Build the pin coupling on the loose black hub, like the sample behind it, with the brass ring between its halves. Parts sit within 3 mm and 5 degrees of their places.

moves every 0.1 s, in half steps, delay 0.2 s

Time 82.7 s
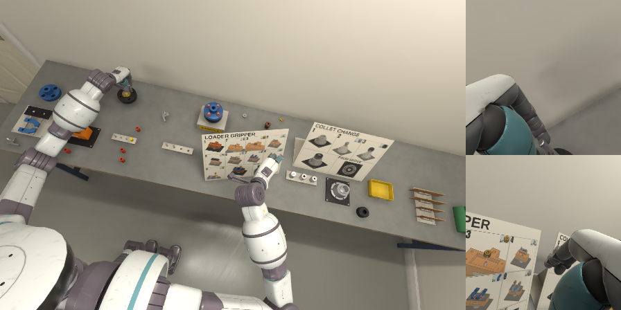C568 R562736325523594526563466570119t521486652i530630654m506630655e567728187 L382770451499599514488514402000t522456652i524431655m509444578e316745325

L500500498505500497500
L500502498
L500504500
L502504500
hold
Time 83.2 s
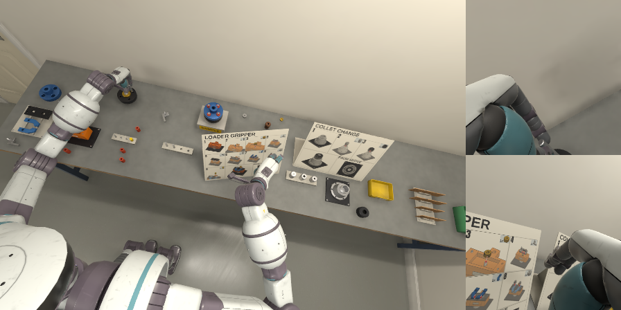C568 R562736325523594526563466570119t521486652i530630654m506630655e567728187 L382770451500599516488516402000t522456652i524431655m509444578e315746323

L502502500
L500502500
L500504500
L498504500
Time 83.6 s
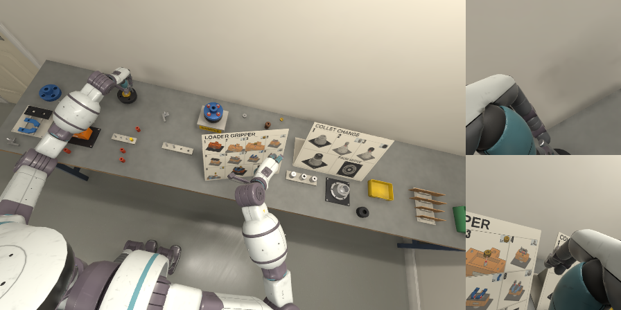C568 R562736325523594526563466570119t521486652i530630654m506630655e567728187 L383770451500599517488516402000t522456652i524431655m509444578e315747323

L500504500
L500506500
L500508500
L500508500
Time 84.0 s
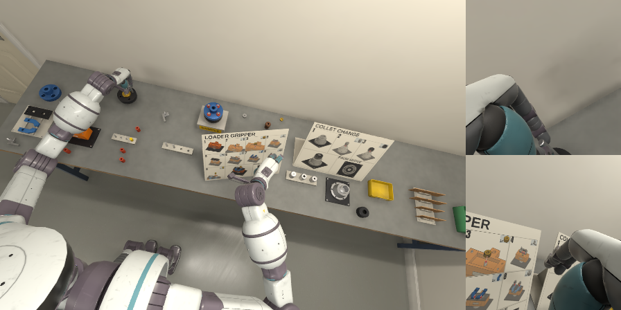C568 R562736325523594526563466570119t521486652i530630654m506630655e567728187 L383771451500599517488517402000t522456652i524431655m509444578e315747323

L500508500
L500510500
L500510500
L500510500
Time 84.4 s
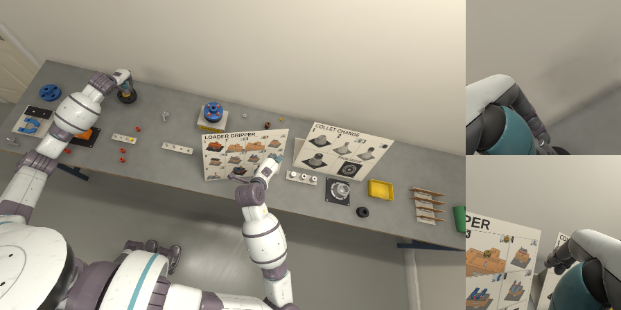C568 R562736325523594526563466570119t521486652i530630654m506630655e567728187 L383773451500599517488516402000t522456652i524431655m509444578e316748323

L500508500
L500508498
L500506500
L500504500
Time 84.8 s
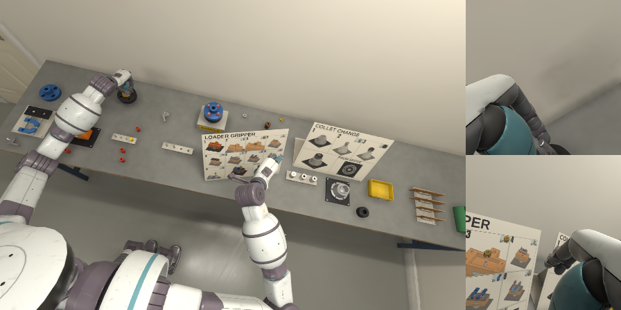C568 R562736325523594526563466570119t521486652i530630654m506630655e567728187 L383775451500599517488516402000t522456652i524431655m509444578e316748322

hold
hold
L500502500
hold
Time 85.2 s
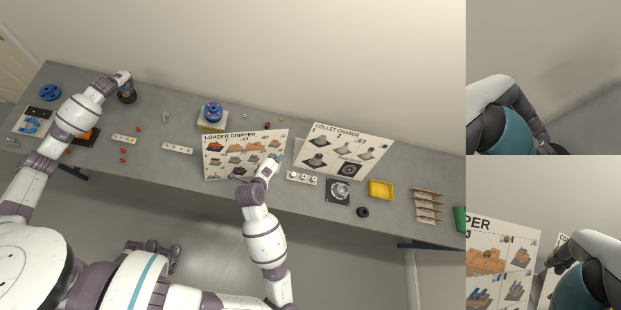C568 R562736325523594526563466570119t521486652i530630654m506630655e567728187 L383776451500599517488517402000t522456652i524431655m509444578e316748322

L500504500
hold
L500500500
hold
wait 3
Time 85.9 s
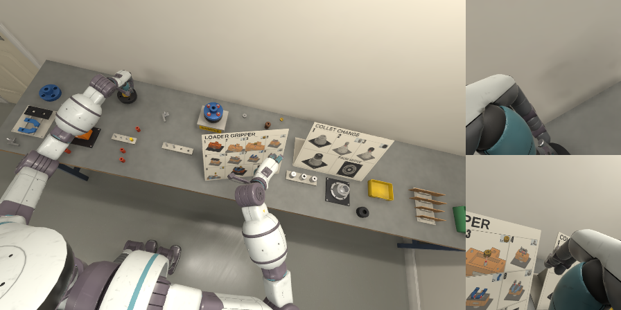C568 R562736325523594526563466570119t521486652i530630654m506630655e567728187 L383776451500599517488516402000t522456652i524431655m509444578e316749322

hold
Lt501493498
Lt500497500i500503499
Lt500501500i500499500
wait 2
Lt500501500i500499500
Lt500502500i499498500
Lt500506500i499494500m500500502
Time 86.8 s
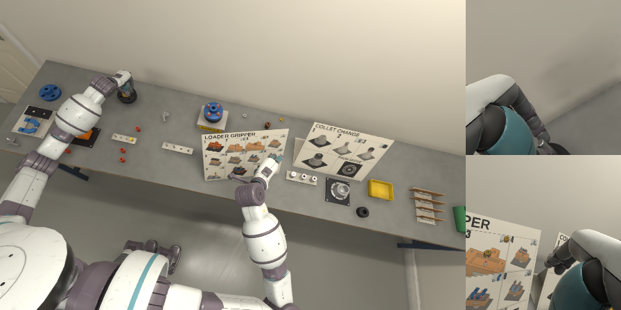C568 R562736325523594526563466570119t521486652i530630654m506630655e567728187 L383776451500599517488516402000t521458652i524429655m509444578e316749322

Li499493499
Li499495500m500500507
Lt500500501m500501510
hold
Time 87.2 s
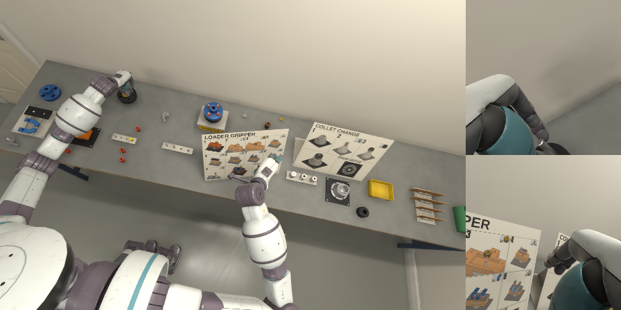C568 R562736325523594526563466570119t521486652i530630654m506630655e567728187 L383776451500599517488516402006t521461653i524426655m509444579e316749322

Lm499499504
Lm499500503
L500498500
L500496500m500500502
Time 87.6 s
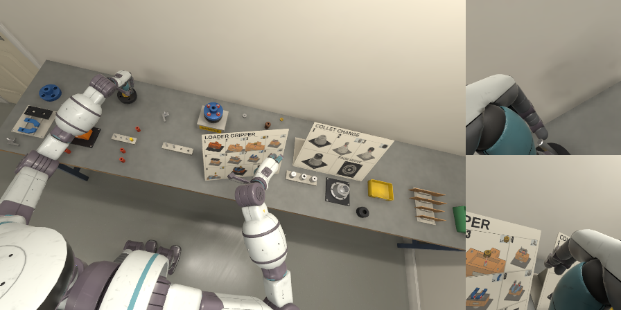C568 R562736325523594526563466570119t521486652i530630654m506630655e567728187 L383776451500599517488516402009t521463653i523422655m508445589e316749322

L500492500m500500502
L500484500
L500472500
L500458500
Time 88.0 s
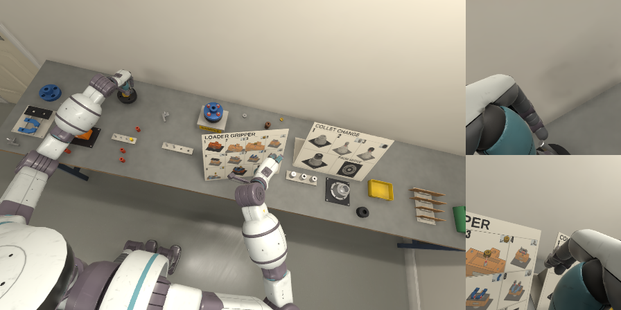C568 R562736325523594526563466570119t521486652i530630654m506630655e567728187 L383775451500599517488516402009t521463653i523422655m508445592e316748322

L500448500
L500448500
L500458500
L500476500
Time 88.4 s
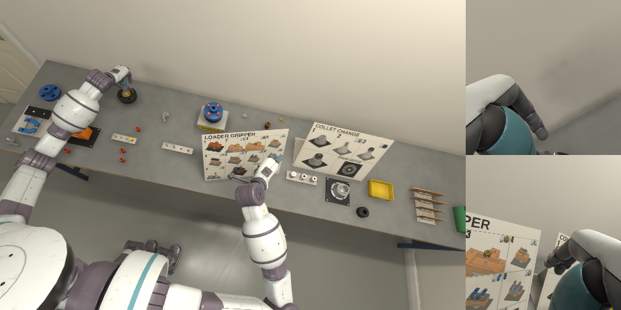C568 R562736325523594526563466570119t521486652i530630654m506630655e567728187 L383765451500599517488517402009t521463653i523422655m508446593e315746324

hold
hold
hold
hold
